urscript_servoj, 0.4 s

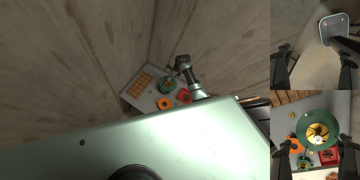R joints 9 30 88 30 -98 59, 457 -413 186, -1 1 -100, 50 -87 -2, 126, tips 0 -75 146, 12 74 147, -12 69 150. L joints -58 10 116 6 -58 80, 70 276 53, 0 0 -100, -27 -96 0, 126, tips 0 75 146, 12 -74 147, -12 -74 147. Torso joints 906. Base. Camera 111 -13 867, 42 -10 -90, -23 -97 0
servoj([0.1612, 0.5174, 1.5336, 0.5287, -1.7124, 1.0291]) # right
rq_move(0) # right
set_thumb([0.000, -0.075, 0.146]) # right
set_index([0.012, 0.074, 0.147]) # right
set_middle([-0.012, 0.069, 0.150]) # right
servoj([-1.0064, 0.1766, 2.0164, 0.1101, -1.0055, 1.3894]) # left
rq_move(0) # left
set_thumb([0.000, 0.075, 0.146]) # left
set_index([0.012, -0.074, 0.147]) # left
set_middle([-0.012, -0.074, 0.147]) # left
set_torso([0.906])
set_base([0.000, 0.000, 0.0000])

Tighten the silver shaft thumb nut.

servoj([-0.0012, 0.7040, 1.8487, 0.7188, -1.7855, 1.0686]) # right
set_thumb([0.000, -0.074, 0.146]) # right
set_middle([-0.012, 0.083, 0.142]) # right
servoj([-1.0080, 0.1780, 2.0158, 0.1111, -1.0023, 1.3899]) # left
set_thumb([0.000, 0.075, 0.145]) # left
set_base([0.000, 0.000, -0.0006])
